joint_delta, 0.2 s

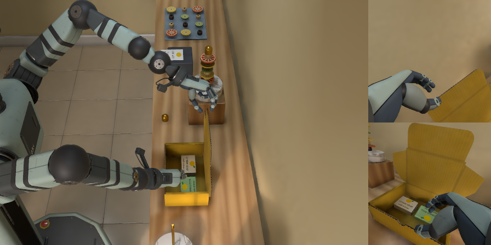R joints 128 14 20 109 -7 19 9, 551 -50 100, 3 59 -81, 100 -7 -1, 41, tips 13 12 105, 20 67 106, 5 65 105, -9 34 56. L joints 133 19 48 84 25 0 -12, 665 48 307, 26 -39 -88, -95 3 -30, 22, tips 13 -23 104, 20 -58 105, 5 -58 105, -8 -33 55. Torso joints 739. Base. Camera 542 -844 1219, 4 68 -74, 100 -6 0

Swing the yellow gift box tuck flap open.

R513506497538500523496492t500504500i500495500m500495500r500499499 L489477506497504517517504t500503500i500500500m500500500r500500500 B500500500
